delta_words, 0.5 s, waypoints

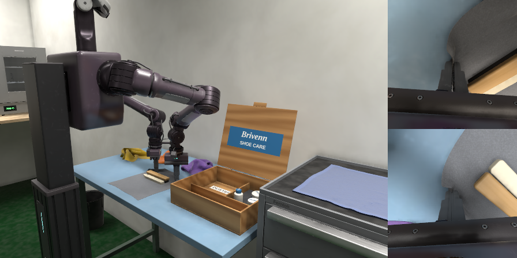R -85 509 1250, 0 100 0, -100 0 -1, 0. L -197 510 1357, 0 100 0, 2 0 -100, 2. Base. Camera 523, 0 21 98, 100 0 0

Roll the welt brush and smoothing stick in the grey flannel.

R left 1 up 16 near 5 tipnear 1 open 4 L left 4 up 17 near 3 tipaway 0 open 2 B500500500
